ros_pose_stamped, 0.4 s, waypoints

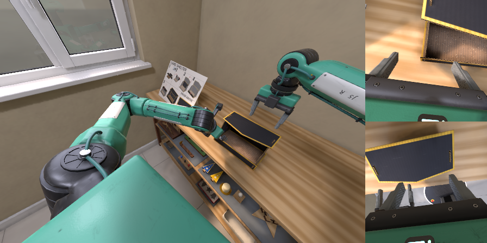R 609 45 1020, 0 0 -100, -18 -98 0, 90. L 555 201 879, 64 -7 -77, -21 -98 -8, 110. Base. Camera 118 55 1343, 56 48 -68, 65 -76 0
right_pose: {position: {x: 0.6094, y: 0.0446, z: 1.0200}, orientation: {x: 0.996, y: -0.092, z: 0.000, w: 0.002}}
right_gripper: {position: 0.0904}
left_pose: {position: {x: 0.5546, y: 0.2010, z: 0.8785}, orientation: {x: -0.933, y: 0.111, z: -0.341, w: 0.001}}
left_gripper: {position: 0.1097}
base: {forward: 0.0000, left: 0.0000, turn_left: 0.000}

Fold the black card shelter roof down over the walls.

right_pose: {position: {x: 0.6050, y: 0.0463, z: 1.0300}, orientation: {x: 0.996, y: -0.092, z: -0.001, w: 0.003}}
left_pose: {position: {x: 0.5407, y: 0.2025, z: 0.8895}, orientation: {x: -0.934, y: 0.111, z: -0.339, w: 0.001}}
base: {forward: 0.0001, left: 0.0000, turn_left: 0.000}
